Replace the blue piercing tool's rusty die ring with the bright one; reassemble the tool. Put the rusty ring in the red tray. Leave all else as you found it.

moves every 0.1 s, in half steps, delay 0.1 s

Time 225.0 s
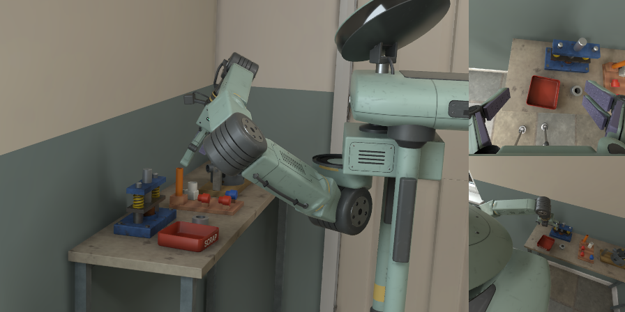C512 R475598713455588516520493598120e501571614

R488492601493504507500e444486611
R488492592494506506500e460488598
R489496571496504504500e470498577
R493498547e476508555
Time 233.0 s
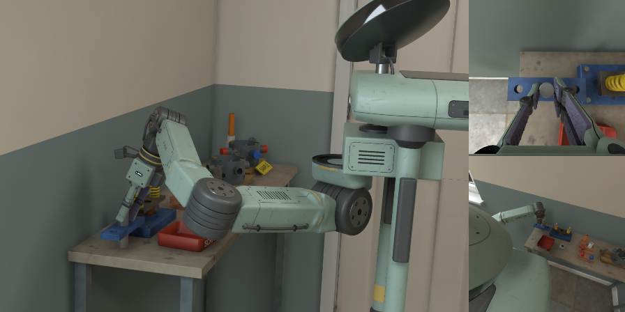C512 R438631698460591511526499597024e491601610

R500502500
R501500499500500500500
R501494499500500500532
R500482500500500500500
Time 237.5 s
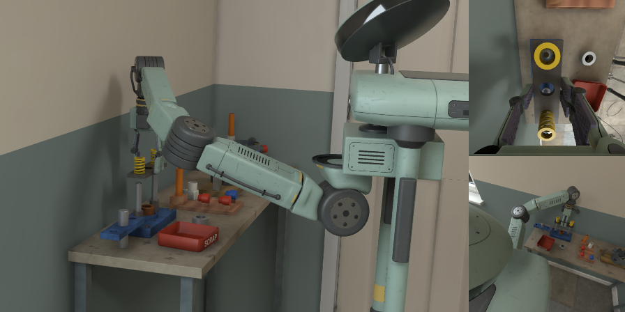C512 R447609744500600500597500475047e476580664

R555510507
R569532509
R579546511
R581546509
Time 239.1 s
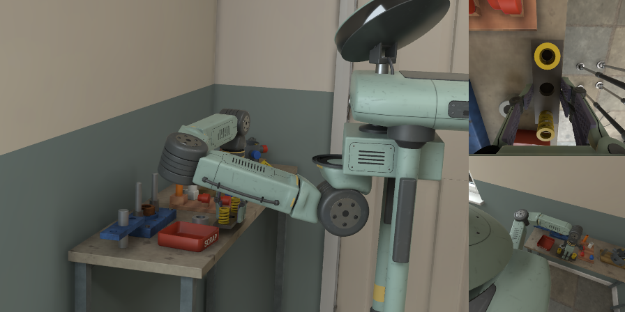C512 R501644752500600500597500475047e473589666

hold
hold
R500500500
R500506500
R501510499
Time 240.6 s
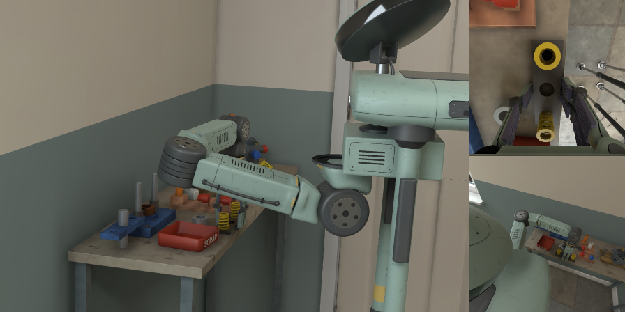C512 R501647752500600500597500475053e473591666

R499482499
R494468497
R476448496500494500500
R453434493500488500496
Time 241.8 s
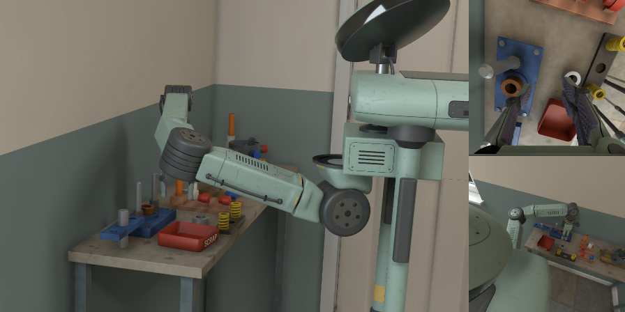C512 R462628746501600500600499500056e475585659

R428536491500482503500
R459552496499488501500
R482548499
R493532499501498501460e494522494
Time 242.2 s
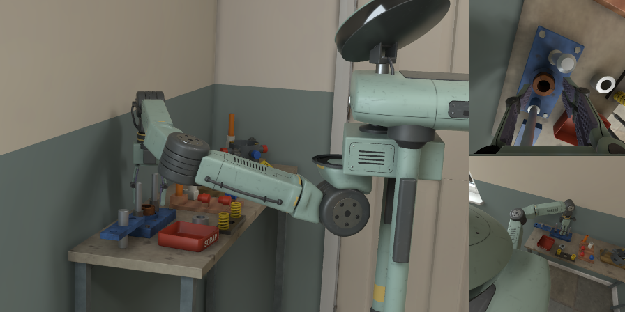C512 R447634744501600500599499512056e474589659

R499516499501500501460
R500506500500500500460
R501502501500500500460
R500502500500500500460
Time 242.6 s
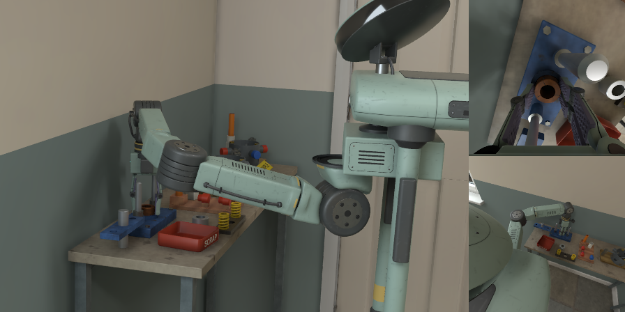C512 R446639744501600500599499513043e473592659

R500502500500500500490
R500502500500500500490
R500502500500500500490
hold
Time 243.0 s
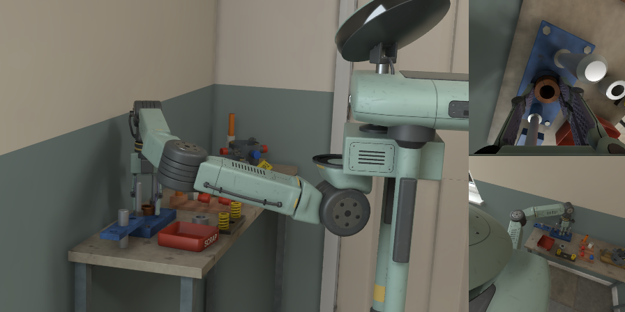C512 R446639744501600500599499513043e473592659

hold
R504496501499500510500
R508492500497500520500
R511490500497500525500
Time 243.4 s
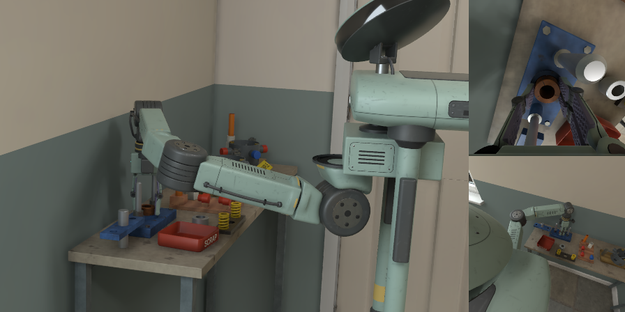C512 R446639744499600500599501513042e473591658

R511488500496500524500
R510484501497500523500
R510478501497502523500
R508472500497502517500
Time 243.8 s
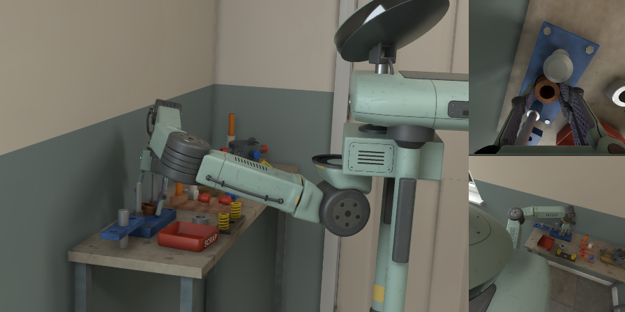C512 R447637744481598498597520513042e475586656

R506468500497500511500
R504468501
R504482501500500503500
R500498500
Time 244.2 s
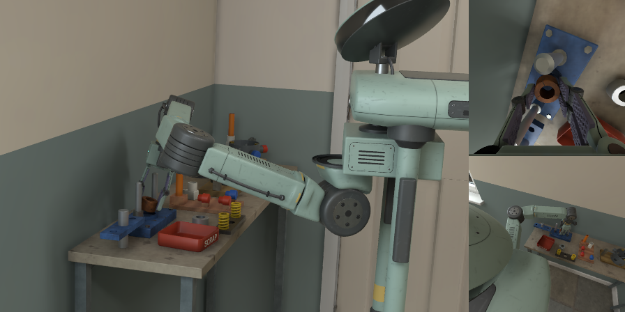C512 R448633744472596496595529512042e476582657

hold
hold
hold
R506494494500500497500
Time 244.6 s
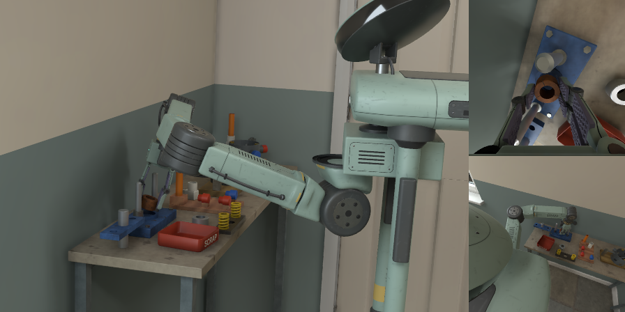C512 R448633744471596496595529512042e476582657

R513486484501500493500
R527484467500500489500
R541490450500498486500
R553496434498498484500
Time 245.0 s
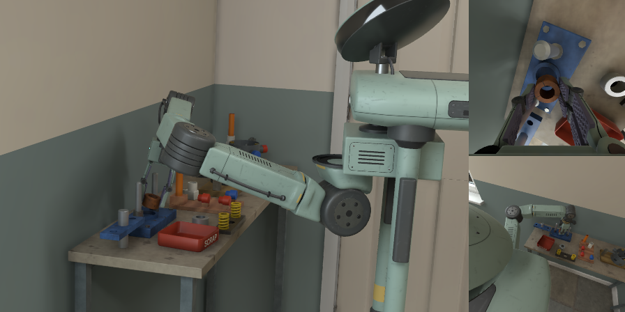C512 R451631740476597496596524512042e477582653

R562500423498498482500
R566500422498500482500
R564502423498500482500
R559504429497498483500
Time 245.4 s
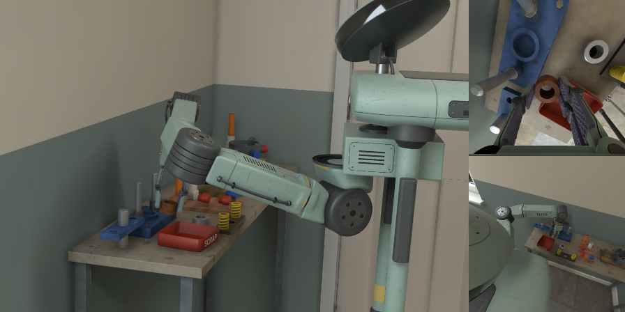C512 R464631725488599496598513513042e480583639

R550508437498498484500
R535510459500500486500
R520510477498500487500
R508506491
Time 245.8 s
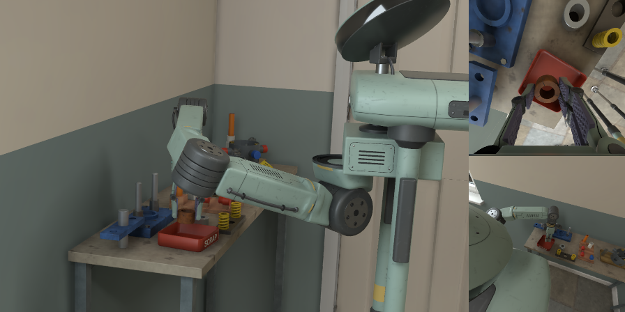C512 R474632713498600496599502514042e485586626

hold
hold
hold
hold
R499508499
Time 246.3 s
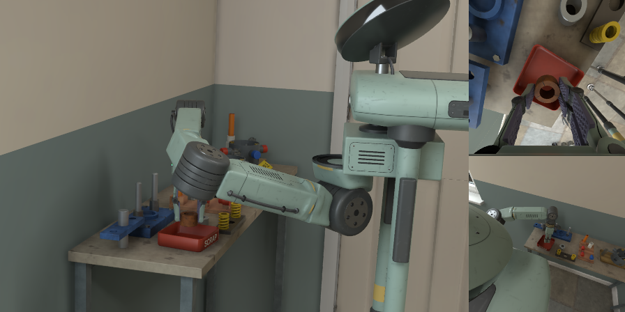C512 R475633711501600495599499514042e485587626

R497518500e494518497
R497532500
R500540500
R500534500
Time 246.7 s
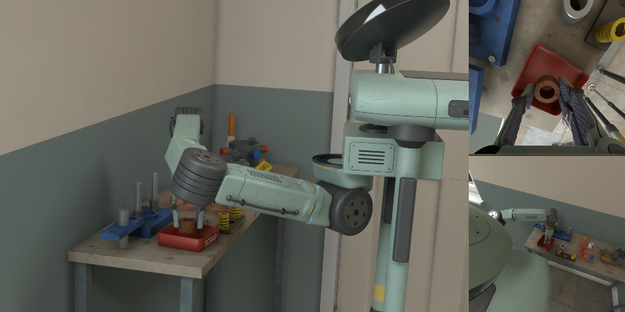C512 R475639711501600495599499514042e484590626

R500522500
R500516500
R500512500
R500506500
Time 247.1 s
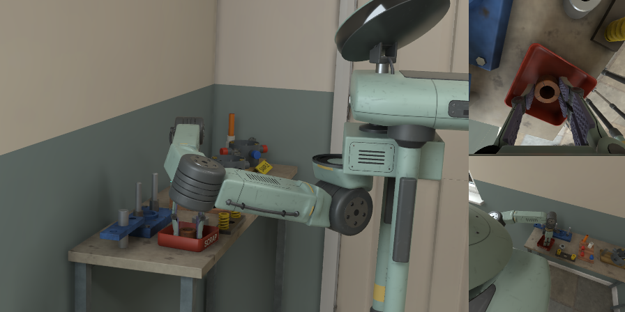C512 R475644711501600495599499514042e483593625

hold
hold
R500502500500500500511
R500500500
hold
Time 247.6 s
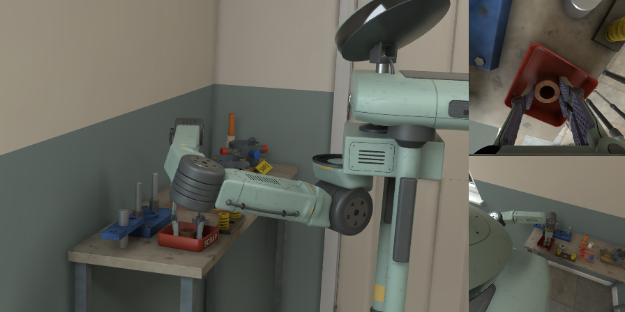C512 R475644711501600495599499514044e483593625

R500494500500500500513
R500484500
R500474503500498500500
R503462511500486500500
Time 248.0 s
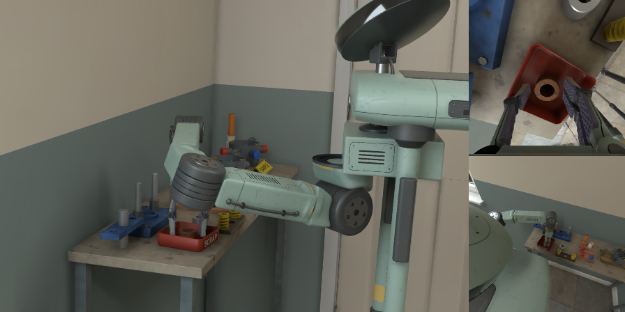C512 R475642711501600495599499514060e483592625

R506452520501472501500
R506458531501456501500
R509470542501444501500
R512486556501438501500
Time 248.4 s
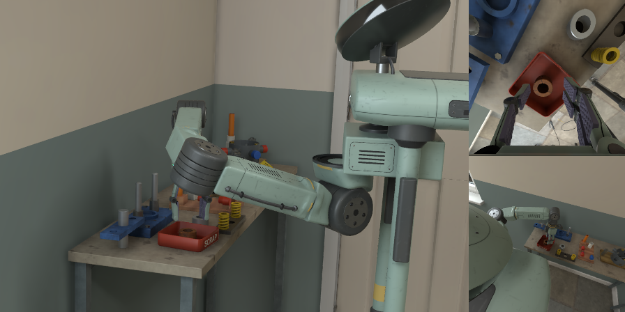C512 R476633717502600496592500538060e484585629

R513496566503438503500
R513504575503440503500e482490564
R516510580503440503500e474508572
R518516582501440501500e477508572
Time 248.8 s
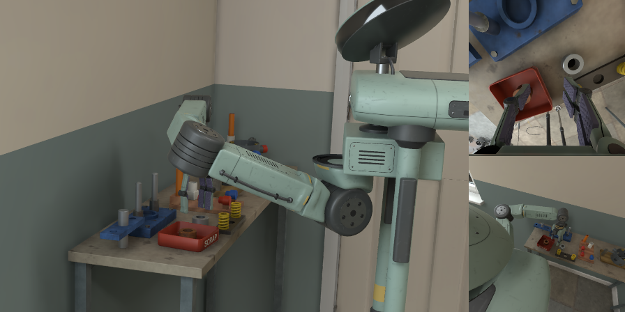C512 R479633732501600498566501575060e481579641

R516516575503442503500e479516569
R510516552503448503500e485518547
R503512525501460501500
R501506507501476501500
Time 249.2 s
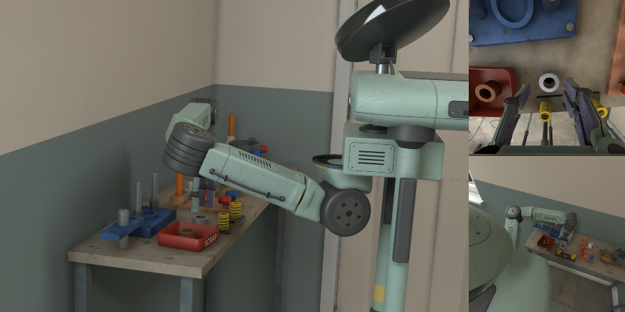C512 R481636745500600499531501595060e477582655

R501502501
hold
hold
hold
R500508500
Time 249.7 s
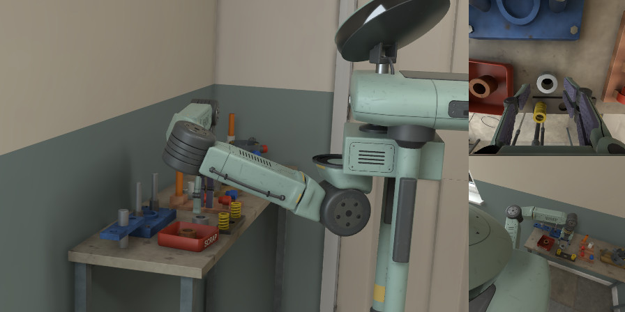C512 R481636745500600500525500597060e477581656

R500518500
R500530500
R500534500
R500528500501500499500
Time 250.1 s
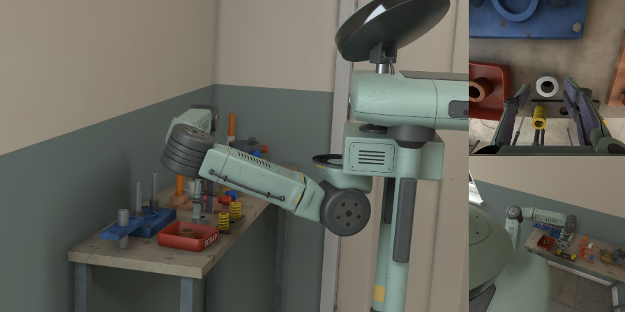C512 R481641745500600500525500597060e476583655

R499518501501500499460
R499512499500500500460
R500506500500500500460
R500502500500500500460
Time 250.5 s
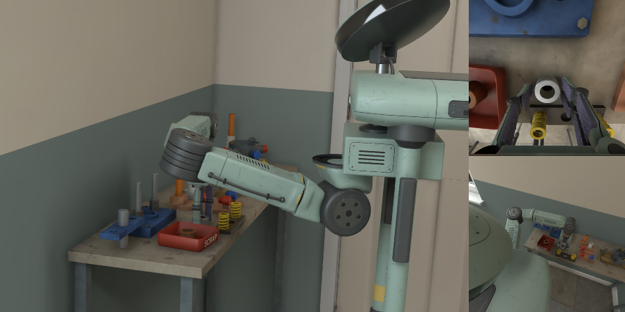C512 R481645745500600500525500597049e476585655

R500500500500500500460
R500500500500500500490
R500500500500500500490
R500500500500500500490
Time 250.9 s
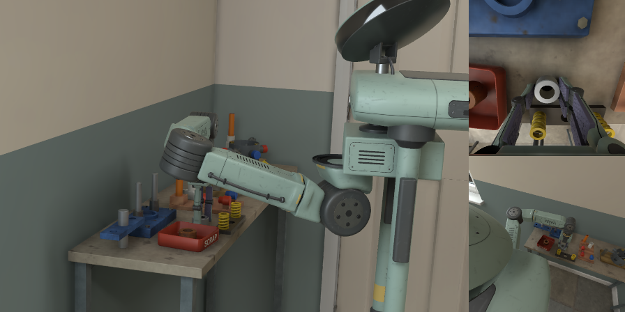C512 R481645746500600500525500597043e475585655

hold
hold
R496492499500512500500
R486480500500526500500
